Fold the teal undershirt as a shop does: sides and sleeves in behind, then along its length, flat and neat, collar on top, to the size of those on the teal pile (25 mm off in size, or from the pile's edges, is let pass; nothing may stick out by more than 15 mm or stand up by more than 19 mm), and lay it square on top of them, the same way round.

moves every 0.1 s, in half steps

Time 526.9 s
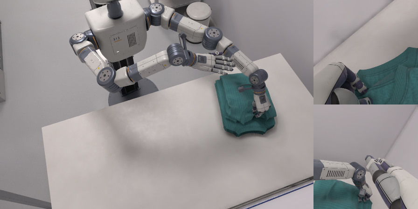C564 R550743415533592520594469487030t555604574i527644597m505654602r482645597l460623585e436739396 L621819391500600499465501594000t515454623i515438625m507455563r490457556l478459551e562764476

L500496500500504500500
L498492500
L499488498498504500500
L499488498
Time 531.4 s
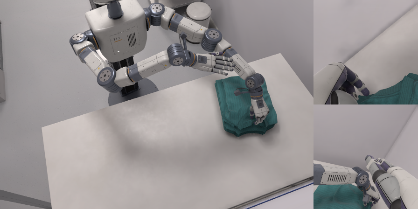C564 R550743415533592520594469487030t555604574i527644597m505654602r482645597l460623585e436739396 L617816379505598483471518594013t515473624i515434625m507456573r490460565l478461557e561766476

L502488500495498497500t500499500
L500486500494500499500l500500502
L500480502
L501472506498500500500l500500501
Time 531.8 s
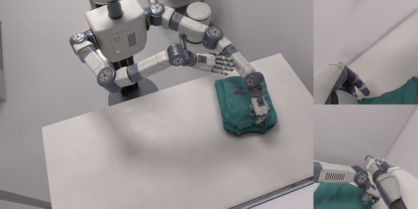C564 R550743415533592520594469487030t555604574i527644597m505654602r482645597l460623585e436739396 L617812379506598480470521593012t515472624i515434625m506456574r490460566l478461559e563765479

L500466508496500499500
L502466509
L502464509496500499500e509480521
L501466506e508478518
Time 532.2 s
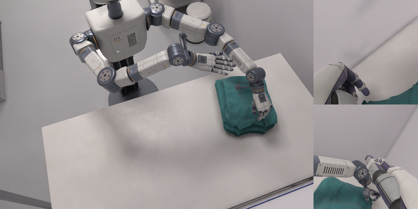C564 R550743415533592520594469487030t555604574i527644597m505654602r482645597l460623585e436739396 L617805380507597477470524592012t515472624i515434625m506456574r490460566l478461560e565761484

L501480504
L500494502
hold
hold
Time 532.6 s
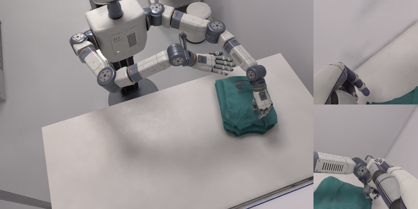C564 R550743415533592520594469487030t555604574i527644597m505654602r482645597l460623585e436739396 L617802381507597477470524592012t515472624i515434625m506456574r490460566l478461560e566760485

L502494511
L501488521500500502500
L504480536499498504500
L505474547499498506500
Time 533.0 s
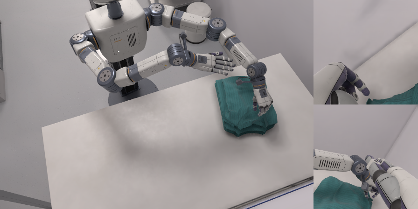C564 R550743415533592520594469487030t555604574i527644597m505654602r482645597l460623585e436739396 L617800385506597476469524592012t515472624i515434625m506456574r490460566l478461560e568759490

L505470557501496506500
L506468563501496506500
L507466567500496508500
L506466569500498508500
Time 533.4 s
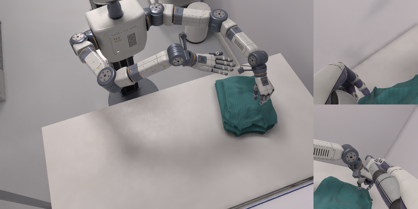C564 R550743415533592520594469487030t555604574i527644597m505654602r482645597l460623585e436739396 L619794397503597476466523591012t515472624i515434625m506456574r490460566l478461560e571756504

L506468569500498508500
L507470567500496508500
Re500498500 L507472567502496509500e501486556
L506472569503496507500e499488557
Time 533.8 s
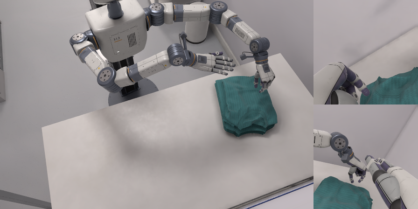C564 R550743415533592520594469487030t555604574i527644597m505654602r482645597l460623585e436739396 L620787411498597476462521590012t515472624i515434625m506456574r490460566l478461560e572754517

L508474570501496506500e497492557
L508474570500498508500
L508476570500498508500
L508478572501498506500
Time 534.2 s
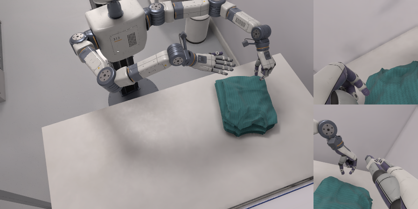C564 R550743415533592520594469487030t555604574i527644597m505654602r482645597l460623585e436738395 L621781429493597477459519589012t515472624i515434625m506456574r490460566l478461560e571753529

L508478572501496506500
L508478572501496506500
L508480572499498506500
L508480572499498506500
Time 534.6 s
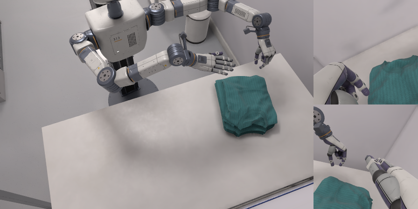C564 R550743415533592520594469487030t555604574i527644597m505654602r482645597l460623585e436738395 L622776444490596476456517588012t515472624i515434625m506456574r490460566l478461560e568753539

L509482574501498506500
L508482572501498506500
L507486565501498506500
L507488557501498506500
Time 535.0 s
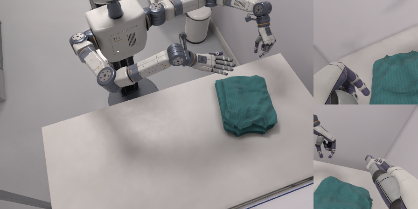C564 R550743415533592520594469487030t555604574i527644597m505654602r482645597l460623585e436738395 L624772459486596475453515587012t515472624i515434625m506456574r490460566l478461560e565753548

L506490543501498504500
L503494530
L501498515
L499500504500500502500
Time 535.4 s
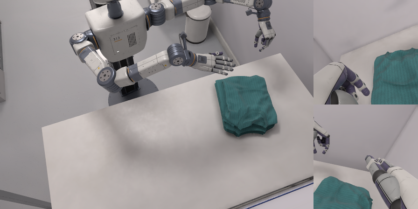C564 R550743415533592520594469487030t555604574i527644597m505654602r482645597l460623585e436738395 L624771466484596476452514587012t515472624i515434625m506456574r490460566l478461560e564753551

hold
hold
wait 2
Lt504498500i499496501m500500501
Lt527487498i499476500m500498517r500501505l500500501
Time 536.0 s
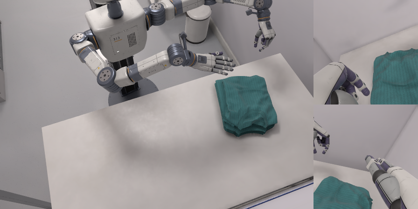C564 R550743415533592520594469487030t555604574i527644597m505654602r482645597l460623585e436738396 L624771466484596475452514587012t516471624i515433626m506456574r490460566l478461560e564753551

Lt546468485i502449491m498474545r498491535l499500516
Lt546451469i505438479m496422544r494449554l493478540
Lt521444458i508449473m499395508r493405531l483435536
Lt493453463i509474481r494412500l482420508
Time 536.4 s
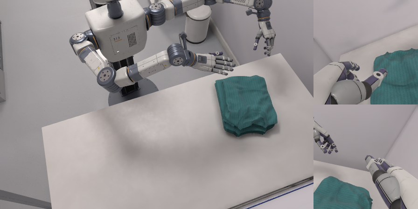C564 R550743415533592520594469487030t555604574i527644597m505654602r482645597l460623585e436738396 L624771466484596475452514587033t570424596i519368608m502384625r484411622l473438601e564753551

Lt491474478i507490490m502464479r499450482l486445489
Li504496495m501490491l497479487
Lt495497498m500497497r500492492l500493493
L497504497500500498500t495498500r499493493l501495495
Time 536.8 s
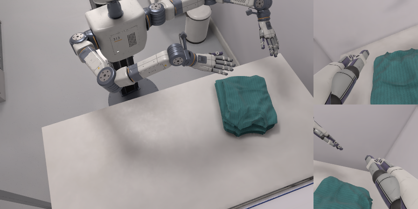C564 R550743415533592520594469487030t555604574i527644597m505654602r482645597l460623585e436738396 L624771466484596475452514587031t560398574i526357597m504347602r483360603l460381589e564753551

L487510493499500496500
L475520486499500494500r500498498l500498498
L466530480497500493500
L457540473496502491500
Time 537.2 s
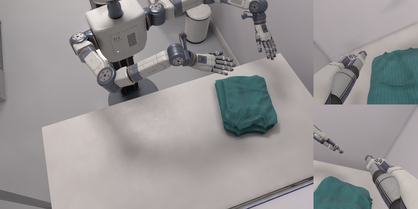C564 R550743415533592520594469487030t555604574i527644597m505654602r482645597l460623585e436738396 L620775463488596475453517587030t556396575i526357597m504347602r482355598l460377585e562754555

L452548470497502487500
L448554469497502487500e488508526
L449556472497502487500e489508522
L453558474497502487500e491504519
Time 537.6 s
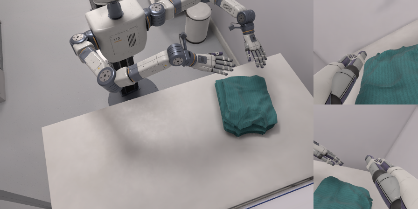C564 R550744415533592520594469487030t555604574i527644597m505654602r482645597l460623585e436739396 L609786457497596473456523587030t556396575i526357596m504347602r482355598l460377585e559755561

L455560475497504487500e492498515
L456560477497502487500e495498511
L458562478495502486500e498498508
L461564481495502486500e501500502
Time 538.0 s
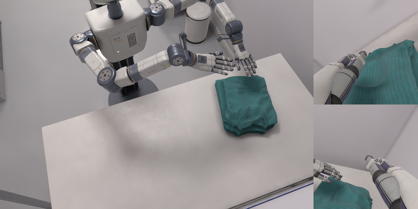C564 R550743415533592520594469487030t555604574i527644597m505654602r482645597l460623585e436739396 L601798452505596471460528587030t556396575i526357596m504347602r482355598l460377585e557755563

L463564483497502487500e502500499
L464566485496504489500e505502495
L468568486494506492500e508504492
Re500498500 L472566489493506494500e507510489
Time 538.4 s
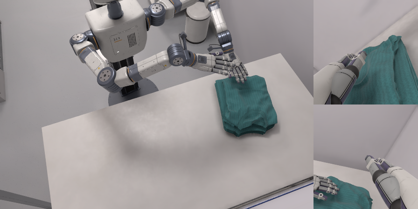C564 R550743415533592520594469487030t555604574i527644597m505654602r482645597l460623585e436739396 L593814448513593467465536587030t556396575i526357596m504347602r482355598l460377585e558755561

L477560493493506496500
L483548494493504496500
L488540497496504499500
L492524498
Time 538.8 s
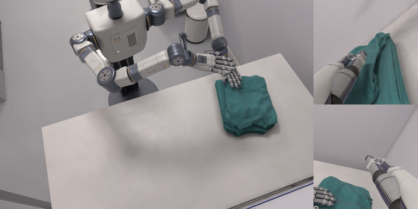C564 R550743415533592520594469487030t555604574i527644597m505654602r482645597l460623585e436738396 L589824446514592462470540586030t556396575i526357596m504347602r482355598l460377585e560758559

L498510500498500500500
hold
hold
hold
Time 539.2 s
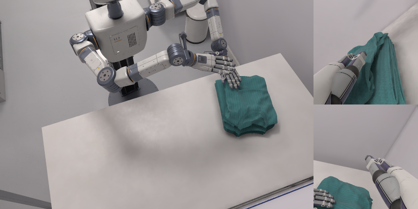C564 R550743415533592520594469487030t555604574i527644597m505654602r482645597l460623585e436738396 L589826446514591461470541586030t556396575i526357596m504347602r482355598l460377585e560758559

L500502500
L500508500
L500510500
L500510500
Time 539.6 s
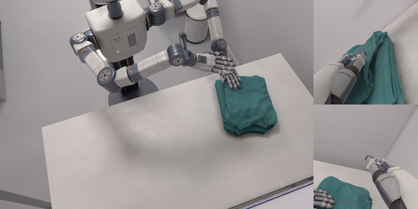C564 R550743415533592520594469487030t555604574i527644597m505654602r482645597l460623585e436738396 L589827446514591461470541586030t556396575i526357596m504347602r482355598l460377585e560759559

L500512500
L500512500
L500512500
L500512500
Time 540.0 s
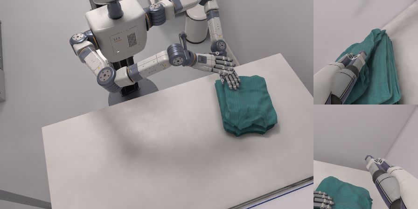C564 R550743415533592520594469487030t555604574i527644597m505654602r482645597l460623585e436738396 L589830446514591461470541586030t556396575i526357596m504347602r482355598l460377585e560760558

L500510500
L500510500
L500512500e506496491
L500512500
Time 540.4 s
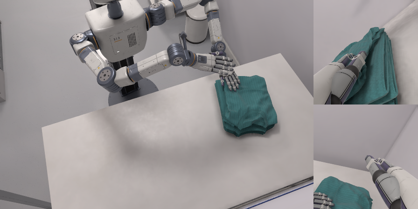C564 R550743415533592520594469487030t555604574i527644597m505654602r482645597l460623585e436738396 L588832446514591461470541586030t556396575i526357596m504346602r482355598l460377585e561760557

L500514500
L502512500
L500512500
L500512500i500500501
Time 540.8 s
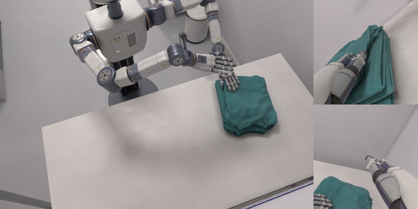C564 R550743415533592520594469487030t555604574i527644597m505654602r482645597l460623585e436738396 L588834446514591461470541586031t556396575i526356596m504346601r483355597l460377585e561760556

L500514500
L502514500502500500500
L502516500i500502502m500502502
L502518500i500503503m500503504
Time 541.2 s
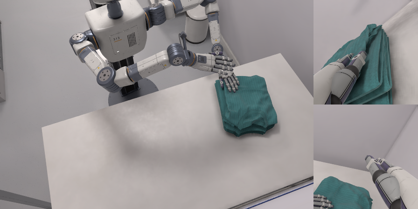C564 R550743415533592520594469487030t555604574i527644597m505654602r482645597l460623585e436738396 L589836446514591461470542586032t556396575i527355595m504344599r482355597l460377585e562759555

L500498500502500500500m500504505
Li500504505m500505506
Lm500505505
Li501502503
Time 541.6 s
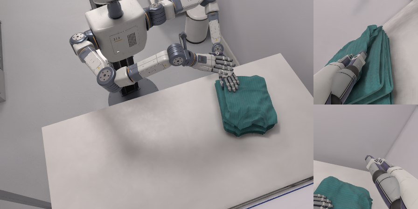C564 R550743415533592520594469487030t555604574i527644597m505654602r482645597l460623585e436738396 L589835446515591461470542586030t556396575i527357597m504347602r483355597l460377585e562759555

hold
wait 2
Li500501501
L498506500
L496506501
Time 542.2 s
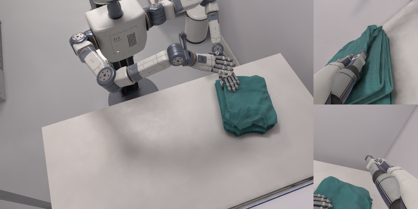C564 R550743415533592520594469487030t555604574i527644597m505654602r482645597l460623585e436738396 L588835446515591461470542586030t556396575i527357597m504347602r483355597l460377585e562759555

L494506501i500502501
L492506500
L490506500
L489506502
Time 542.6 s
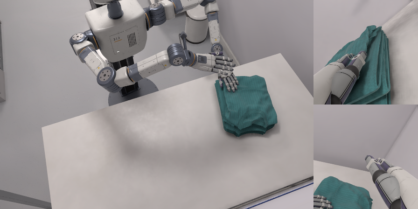C564 R550743415533592520594469487030t555604574i527644597m505654602r482645597l460623585e436738396 L587835446515591461470542586030t556396575i526357597m503347602r482355597l460377585e562759555

L489506502
L489506502m502503504
L490504500
L490504500i501501502m503503504
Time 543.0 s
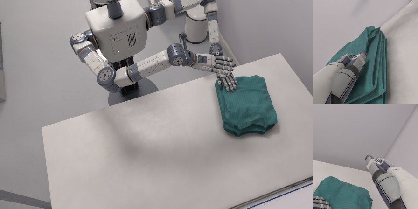C564 R550743415533592520594469487030t555604574i527644597m505654602r482645597l460623585e436738396 L585835446515591461470542586030t556396575i526357597m503346602r482355597l460377585e561760556

L490504500e506494493
L492504500e506492493
L494506499i501501501
L496506499m503503503
